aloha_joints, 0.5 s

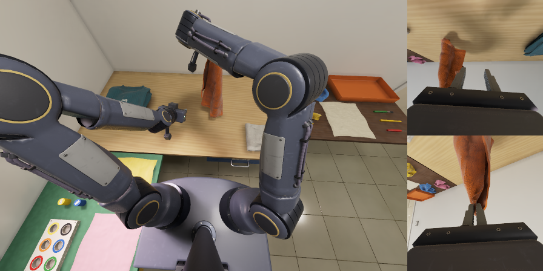R joints -41 45 -5 61 -61 69 77, 638 -11 1210, 69 -34 -64, 44 90 0, 6. L joints -29 17 -19 135 27 -21 -38, 473 142 1021, 76 -14 -64, 20 98 3, 43. Torso joints 548. Base. Head 3 60. Camera 39 4 1545, 49 2 -87, 5 -100 0
[-0.508, 0.305, -0.339, 2.350, 0.463, -0.368, -0.659, 0.39, -0.715, 0.794, -0.085, 1.066, -1.064, 1.203, 1.344, 0.05, 0.548, 0.000, 0.000, 0.000, 0.051, 1.052]

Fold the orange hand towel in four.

[-0.537, 0.439, -0.222, 2.358, 0.440, -0.680, -0.492, 0.39, -0.711, 0.836, -0.097, 1.003, -1.061, 1.231, 1.354, 0.07, 0.548, 0.000, 0.000, 0.000, 0.054, 1.052]
